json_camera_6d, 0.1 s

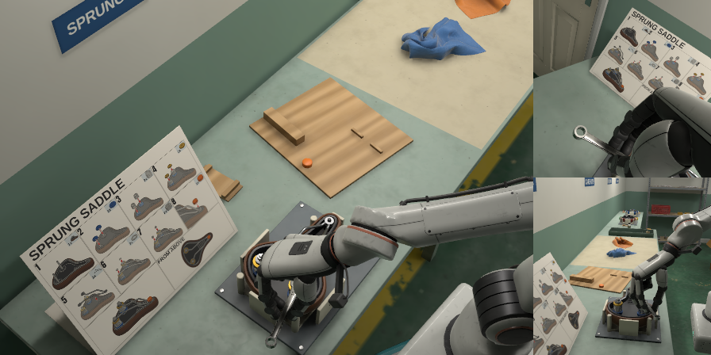R 34 253 1233, -4 74 67, -91 -30 29, 7, tips 22 50 177, 34 78 178, 9 80 177, -14 61 79, -31 60 72. Base. Camera 1256, -1 -63 -77
{"arm": {"position": [0.034, 0.253, 1.233], "rotation": [-0.415, 0.598, -0.685, -0.909, -0.303, 0.286], "gripper": 0.007, "thumb": [0.022, 0.050, 0.177], "index": [0.034, 0.078, 0.178], "middle": [0.009, 0.080, 0.177], "ring": [-0.014, 0.061, 0.079], "little": [-0.031, 0.060, 0.072]}, "base": [0.000, 0.000, 0.000]}

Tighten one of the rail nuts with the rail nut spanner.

{"arm": {"position": [0.024, 0.248, 1.237], "rotation": [-0.540, 0.546, -0.641, -0.840, -0.401, 0.366], "gripper": 0.000, "thumb": [0.025, 0.080, 0.166], "index": [0.031, 0.063, 0.172], "middle": [0.008, 0.067, 0.170], "ring": [-0.014, 0.061, 0.079], "little": [-0.031, 0.060, 0.072]}, "base": [0.000, 0.000, 0.000]}
